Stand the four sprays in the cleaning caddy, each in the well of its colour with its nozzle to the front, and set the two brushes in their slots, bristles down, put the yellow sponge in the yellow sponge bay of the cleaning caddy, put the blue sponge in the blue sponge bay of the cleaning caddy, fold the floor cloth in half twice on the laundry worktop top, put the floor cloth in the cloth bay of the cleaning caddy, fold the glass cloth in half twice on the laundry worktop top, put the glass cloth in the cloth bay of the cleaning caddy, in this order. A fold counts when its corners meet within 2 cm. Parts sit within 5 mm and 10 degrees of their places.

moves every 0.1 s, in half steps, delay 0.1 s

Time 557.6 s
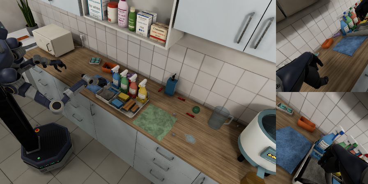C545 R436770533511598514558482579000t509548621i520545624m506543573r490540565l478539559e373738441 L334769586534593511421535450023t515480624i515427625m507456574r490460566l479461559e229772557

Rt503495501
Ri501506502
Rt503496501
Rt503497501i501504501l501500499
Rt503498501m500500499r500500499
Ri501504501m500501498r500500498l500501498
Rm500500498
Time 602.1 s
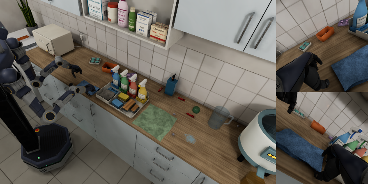C545 R409793538518595526556468577036t515511625i515582625m506543574r490540566l478539560e357755431 L370779580518598488441501419037t515489624i515418625m507456574r490459566l479461560e285778547

R510500507
R510500507
Rt499500499
hold
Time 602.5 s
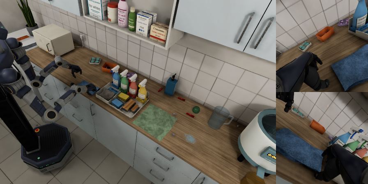C545 R411793539518595525556469577036t516511625i515582625m506543574r490540566l478539560e359754433 L370779580518598488441501419037t515489624i515418625m507456574r490459566l479461560e285778547

hold
Rt499500500
R495492497501502498500 L499494502500502500500
R490480493501508498500 L503482504500508500500
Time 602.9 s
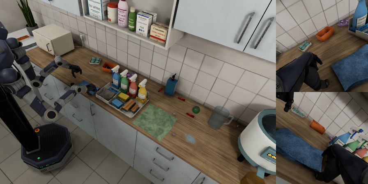C545 R411793539519595525556468577036t515511624i515582625m506543574r490540566l478539560e359754433 L370779580518598488441501419037t515489624i515418625m507456574r490459566l479461560e285778547

R481478485502520501500 L513478509500520500500
R473486479501532503500t501500500 L529486518498534499500
R464494483501542507500e443556527 L543500518496544498500
R459494492504548513500e450550539 L551508506494548495500
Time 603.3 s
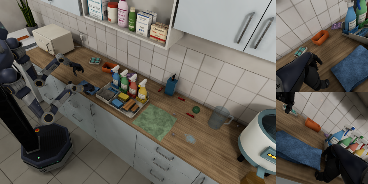C545 R407790535522595523569468565036t515511624i515582625m506543574r490540566l478539560e352761433 L375776583515598484427500432037t515489624i515418625m507456574r490459566l479461560e291776548

R458492503509548518500e461542549 L552510496492550494500
R457494509511548517500e470534552 L551510488491550495500
R460496513512548515500e481522553 L548512482489550494500
R462496516514548516500e495512554 L543512478489552494500
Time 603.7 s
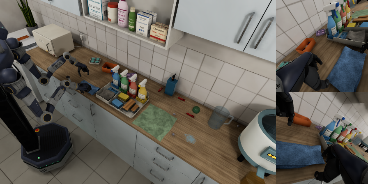C545 R398789536518596523591475533036t515511624i515582625m506543574r490540566l478539560e342771443 L386779581510596473407500464037t515489624i515418625m507456574r490459566l479461560e300772552

R467496521515548515500 L538512475488552496500
R471496525516548513500 L534514473489550499500
R476498528517548511500 L531514471489550499500
R482498529518548509500 L526514468488550501500
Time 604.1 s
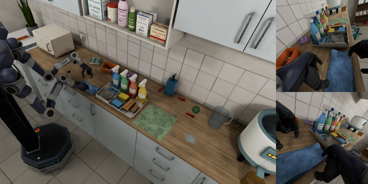C545 R391788541517594528599484495036t515511624i515582625m506543574r490540566l478539560e341773454 L395782575499593464400500503037t515489624i515418625m507456574r490459566l479461560e310766557

R487498529520548508500 L520516465488550501500
R491498529521546507500 L516516465490550502500
R496498529520544506500e518482552 L508514468490546502500
R501496528521536504500e515484544 L501512469489538503500
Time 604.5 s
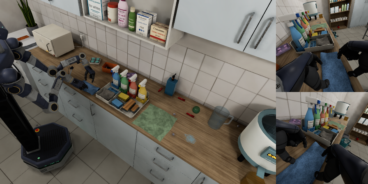C545 R390788548523591535591493458036t515511624i515582625m506543574r490540566l478539560e344771467 L399785568482590460409500541037t515489624i515418625m507456574r490459566l479461560e319757563

R502496522517524502500e508490529 L497508476492526503500
R500498509509512500500 L495502488497512501500
hold
hold
